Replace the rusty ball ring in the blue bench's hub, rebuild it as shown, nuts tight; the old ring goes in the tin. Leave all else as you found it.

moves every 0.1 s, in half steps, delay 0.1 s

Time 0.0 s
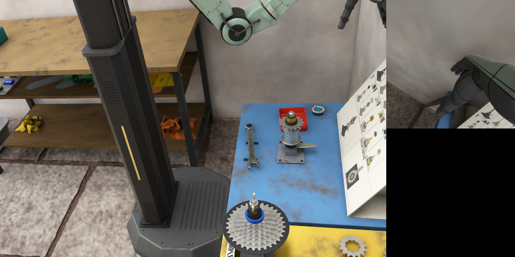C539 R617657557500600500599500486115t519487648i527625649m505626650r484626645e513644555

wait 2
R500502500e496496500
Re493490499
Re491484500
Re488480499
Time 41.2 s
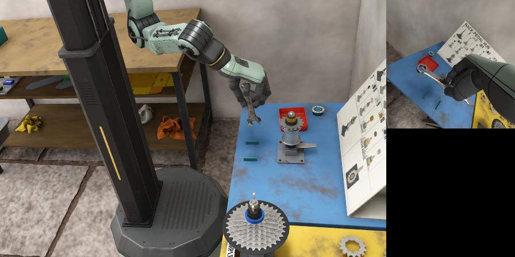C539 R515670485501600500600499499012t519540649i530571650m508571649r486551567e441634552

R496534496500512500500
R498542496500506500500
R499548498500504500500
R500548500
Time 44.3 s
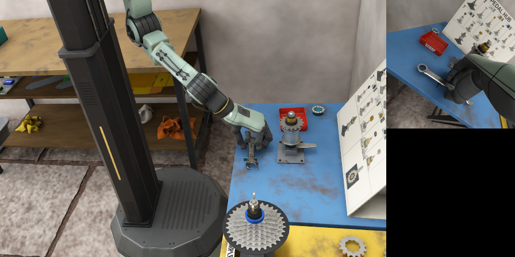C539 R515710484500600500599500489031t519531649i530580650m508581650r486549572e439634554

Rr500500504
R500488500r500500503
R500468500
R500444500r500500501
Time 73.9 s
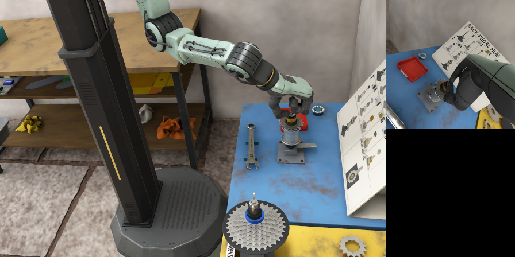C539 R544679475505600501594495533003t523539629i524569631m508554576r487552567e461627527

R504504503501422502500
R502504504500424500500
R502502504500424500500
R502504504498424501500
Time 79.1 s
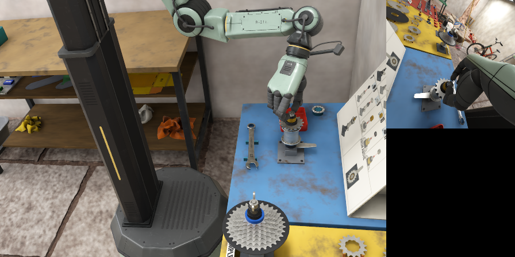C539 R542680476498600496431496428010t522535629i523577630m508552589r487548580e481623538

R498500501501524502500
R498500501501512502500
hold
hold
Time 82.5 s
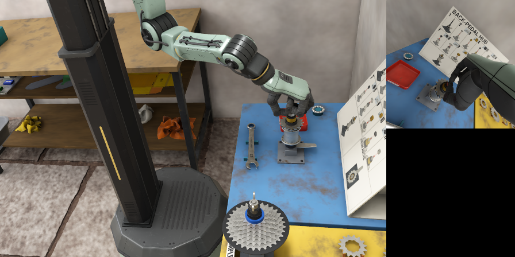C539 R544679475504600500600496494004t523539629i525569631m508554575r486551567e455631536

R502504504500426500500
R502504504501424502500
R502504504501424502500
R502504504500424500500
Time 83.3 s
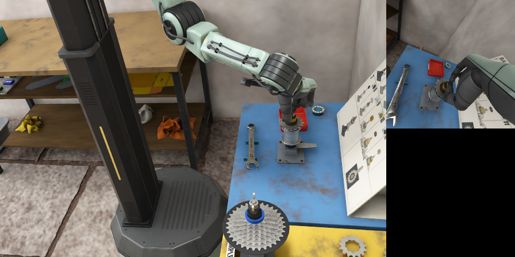C539 R545679476503600504548495587004t523539629i525569631m508554575r486551567e478614509

R499504503500430500500
R499502503501436502500
R499502503499446503500
R499504503498460501500
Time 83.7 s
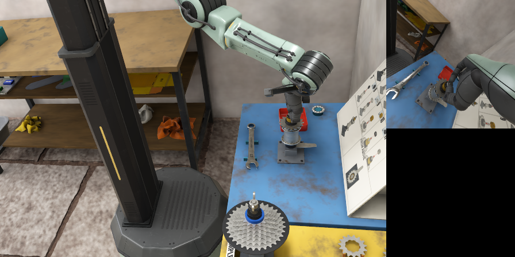C539 R545679476500600505492495600004t523539629i525569631m508554575r486551567e495596500

R498502501498474501500
R498502501500488500500
hold
hold
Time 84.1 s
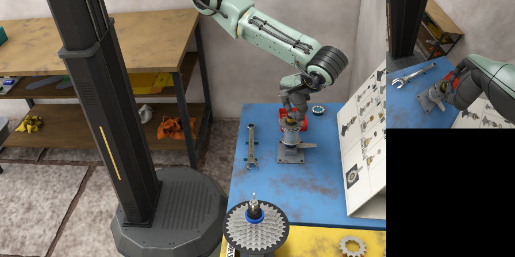C539 R544679477499600505476495597004t523539629i525569631m508554575r486551567e499592500

R498504501498502501500t500512494i501489494
R498504501498504501500t500501500i500499500
R500504500500510500500t500499500i501500500
R502504499500518500500i501501500
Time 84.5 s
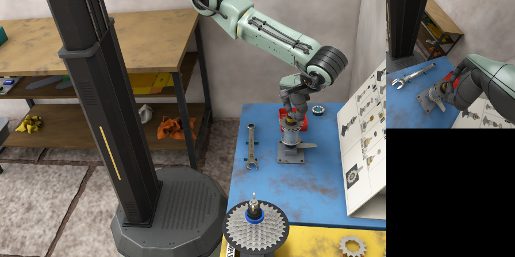C539 R544679477499600504478496598004t523538629i525569631m508554575r486551567e498593500

R501502497500530500500t500499500i500501500
R501502497500544500500i500502500
R501502497500558500500t500495501i499505500
R501500497499568498500t500494501i498508500m500499506r500498505
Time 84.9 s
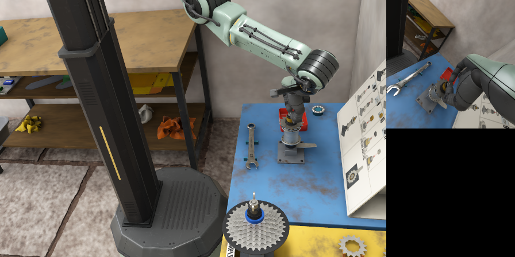C539 R544680477500600505499495600007t523537629i525571631m508554575r486551567e492600501

R499500498499574498500t500495500i499506500m500498509r501499506
R498500496500576500500t500500499i499503500m500499510r501499506
R500500496500578500500t500503499m500500507r500499507
R501500497499578498500t500504500m500500505r500499506
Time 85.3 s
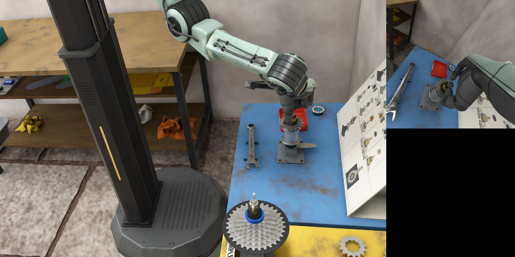C539 R545680476502600504556496583014t523532629i524578631m508552585r487550573e474617512

R499500498499576498500r500499505
R497498499499576498500m500500502
R497498499499576498500
R496498497499576498500r500500501
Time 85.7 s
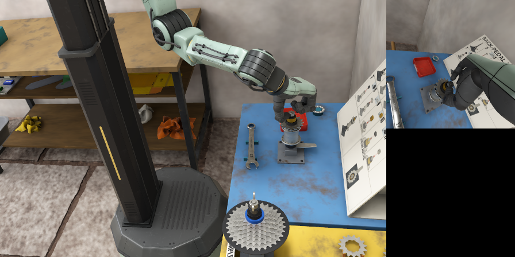C539 R544680475503600502589496545011t523535629i523578631m508552589r487548579e464625523

R499498498497574499500
R499498498497572499500
R499498498499568498500
R497498499499562498500
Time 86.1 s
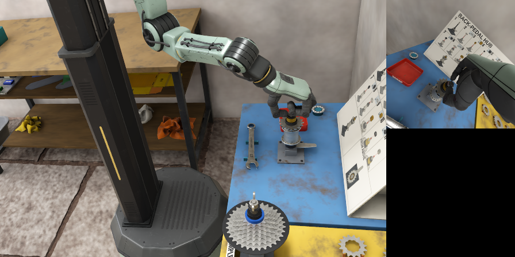C539 R544680475504600500599496491011t523535629i523578631m508552589r487548580e455631537

R498498501497558499500
R498498501497556499500
R498498501497556499500
R500498500498554501500
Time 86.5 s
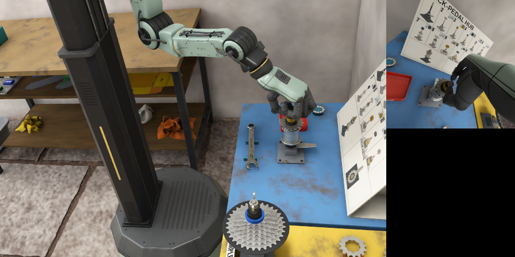C539 R543680475504600498582496443011t523535629i523578631m508552589r487548580e449633546

R500498500500554500500
R498498501500554500500
R498500501498554501500
R499500503498558501500
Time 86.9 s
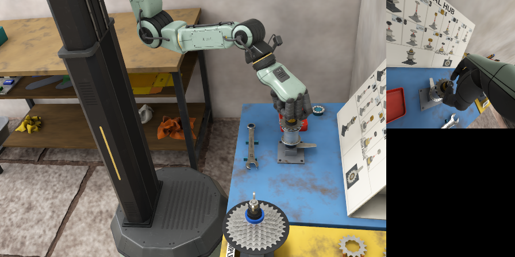C539 R543680475502600497552496415011t523535629i523578631m508552589r487548580e451633548

R499500503500560500500
R501500502500564500500
R501500502501570502500
R499500503501574502500
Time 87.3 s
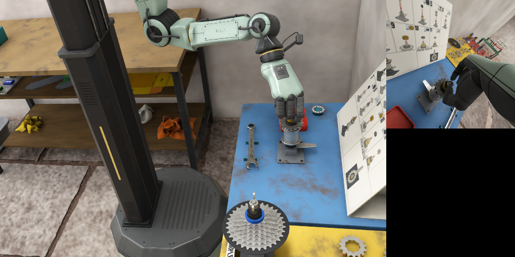C539 R542680475502600496514495401011t523535629i523578631m508552589r487548580e457632546

R500500504501574502500
R502498504501574502500
R501498502501574502500
R501500502501566502500
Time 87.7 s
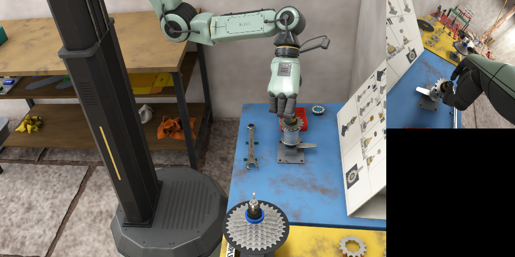C539 R542680476499600495459495409011t523535629i523578631m508552589r487548580e472627542

R502500504503554501500
R501500502503538501500
R500498500503524501500
R498498501503512501500
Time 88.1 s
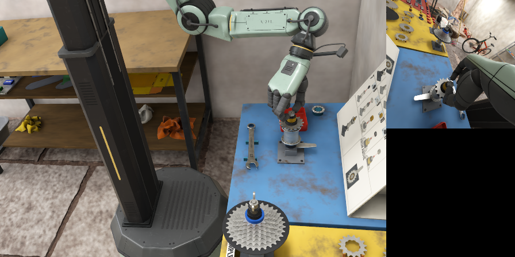C539 R542680476497600496424495435011t523535629i523578631m508552589r487548580e486620535

R498500501501504502500
R500500500
hold
Rt500501500i500498500
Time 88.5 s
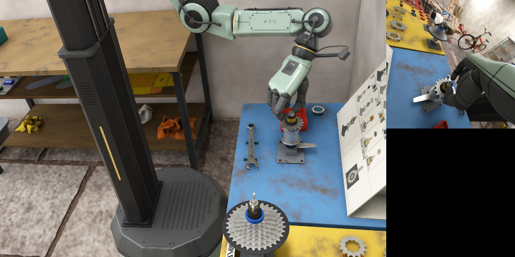C539 R542680476496600497422495438011t523535629i523578631m508552589r487548580e487619535

Rt500504500i501495500
R500500500500498500500
Ri501495500
R500500500500498500500t499498499i500495500
Ri500495500
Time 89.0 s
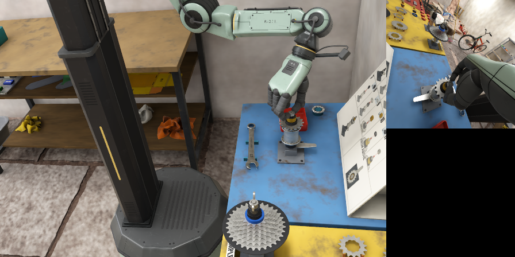C539 R542680476496600497423495437005t523538629i524572631m508552589r487548580e487620535

R500500500500496500500t500499499i500499499
R500500500500488500500t501507497i501494496m500500499r500500498
R500500500500478500500t502516494i503487492m500500496r500500496
R500500500500466500500t502521490i504481488
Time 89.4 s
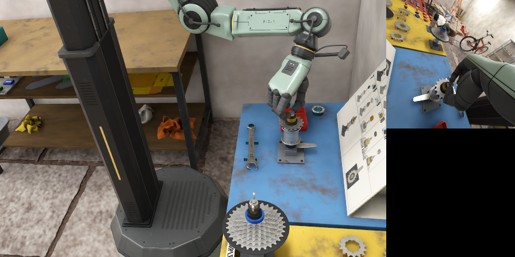C539 R542680476496600497427495432004t522538628i524569630m508552589r487548579e484621537

R499500498499456498500i504482489m500500496r500500496
R499500498499442498500t502521489i503480488m500500496r500500497
R499500498500430500500m500500496r500500497
R501502497500426500500i504480488m500500496r500501497
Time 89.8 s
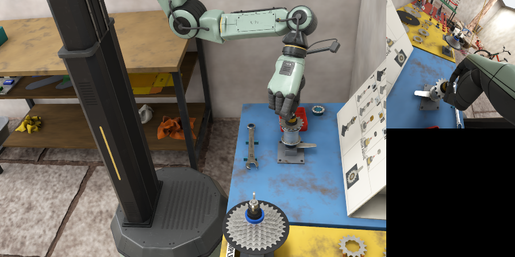C539 R542680476498600496458496409003t523539628i525569630m508553583r487548574e471628542

R501502497500426500500m500500496r500501497
R501502497500426500500
R501502497499428498500m500500497r500501497
R502502499499434498500
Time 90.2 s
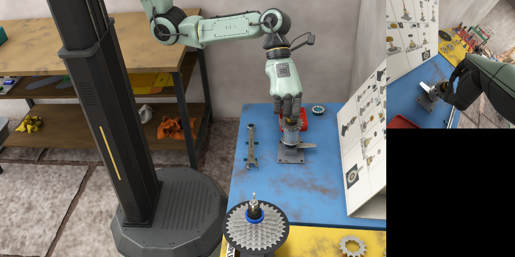C539 R542679475500600496506496400003t523539629i525569630m508553579r487549571e460632545

R502502499499438498500m500501498r500501498
R502502499500440500500r500501498
R502502499500442500500
R502502499500444500500
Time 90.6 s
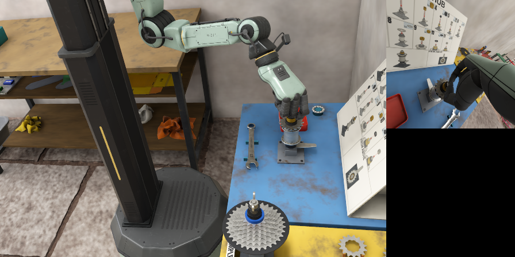C539 R543679475502600497552496415003t523539629i525569630m508553576r487551568e451633548

R503502501500446500500
R503502501500444500500
R503502501500444500500
R503502501500444500500
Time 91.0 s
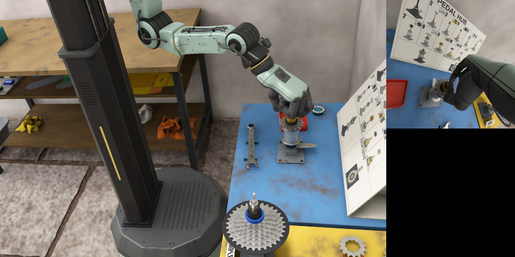C539 R543679474503600498582496444003t523539629i525569630m508554576r487551567e450633546

R503502501500442500500
R503502501500438500500
R503502501500434500500
R504504503500432500500
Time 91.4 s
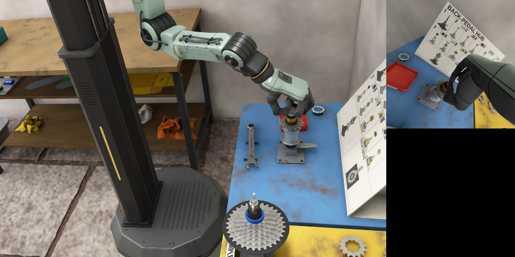C539 R544679475504600500599496491003t523539629i525569630m508554576r487551567e456631535

R504504503500428500500
R502504504500426500500
R502504504500426500500
R502504504500424500500
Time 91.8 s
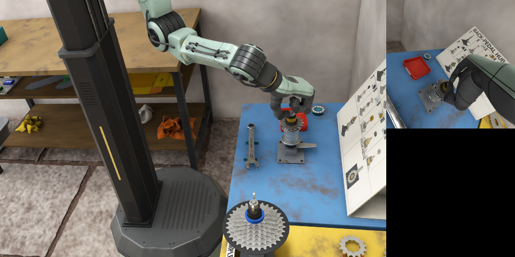C539 R544679475504600501593495538003t523539629i525569630m508554576r487551567e462627525

R502502504501424502500
R500502504499426503500
R500502504498426501500
R499502503500426500500
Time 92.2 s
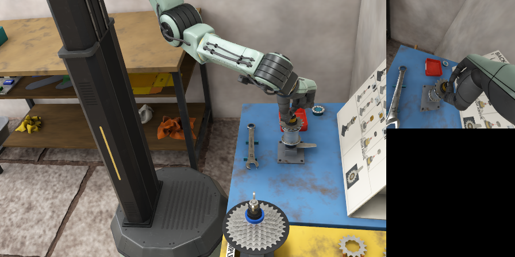C539 R545680476503600504552495586003t523539628i525569630m508554576r487551567e478613509

R499502503499428503500
R499502503499430503500
R499502503498438501500
R499502503500450500500
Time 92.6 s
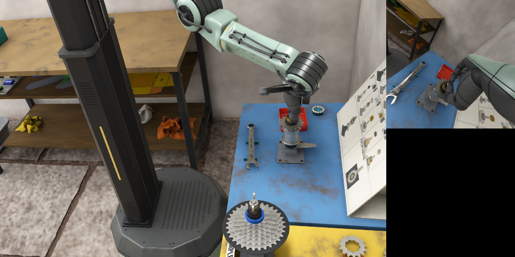C539 R545680476500600505500495600003t523539628i525569630m508554576r487551567e493599501

R498502501500464500500
R498502501498478501500
R500502500498490501500
hold
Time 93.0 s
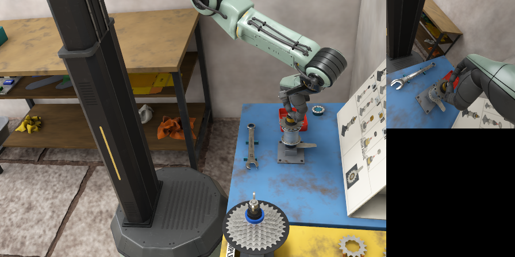C539 R544680477499600505478495597003t523539628i525569630m508554576r487551567e498592499

hold
R500502500i503482489r500501500
Rt501510496i502491496
R500502500497504499500t500499500i500499500r500499500
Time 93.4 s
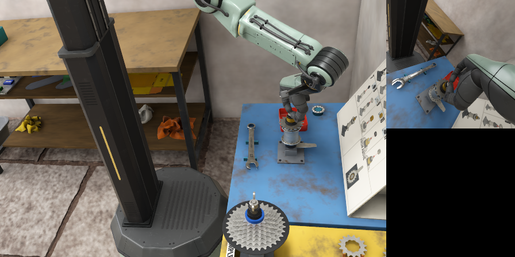C539 R544680477499600505476495597003t523539628i525569630m508554576r487551567e499591499

R500502500497512499500i499500500r500499500
R500502500500518500500t500499500i499501500
R499504498500530500500t500499500
R499504498500542500500i500502500
